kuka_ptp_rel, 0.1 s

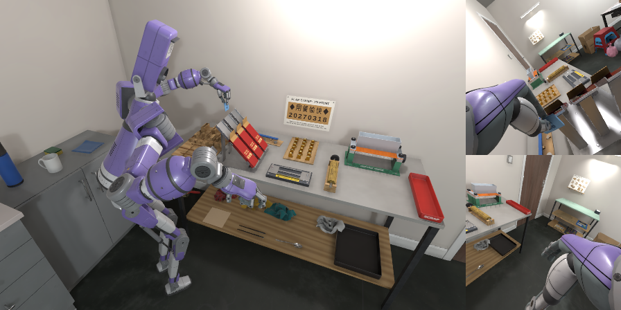R joints 133 136 -79 105 88 -80 13, 176 -617 321, 17 19 -97, 76 -65 1, 88, tips 15 -5 124, 24 98 126, 6 98 125, -10 40 66. L joints 98 54 -64 82 106 -62 -34, 589 213 305, 12 -17 -98, -56 80 -21, 0, tips 15 -38 124, 16 -53 126, 6 -44 65, -10 -42 57. Torso joints 470. Base. Camera -164 -1110 881, 44 72 -54, 85 -52 -1

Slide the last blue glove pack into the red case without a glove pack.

R: PTP_REL {A1 0.00, A2 0.02, A3 0.03, A4 0.05, A5 0.00, A6 -0.01, A7 0.03}
R: GRIP(88.0)
L: PTP_REL {A1 -0.47, A2 -1.99, A3 0.21, A4 -1.13, A5 -0.65, A6 1.46, A7 0.02}
